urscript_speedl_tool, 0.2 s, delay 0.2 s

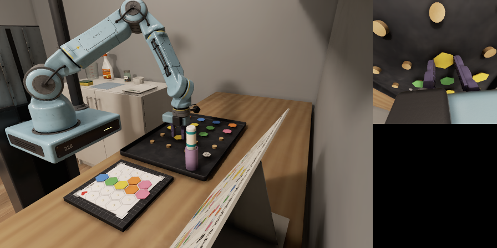R -23 379 781, 1 100 0, -88 1 47, 34. Base. Camera 1184, -1 39 92, 100 2 0

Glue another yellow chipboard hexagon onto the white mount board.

speedl(in_tool([0.022, -0.001, -0.057, 0.00, 0.00, 0.00]), a=5)
rq_move(145)
set_base([0.000, 0.000, 0.00])
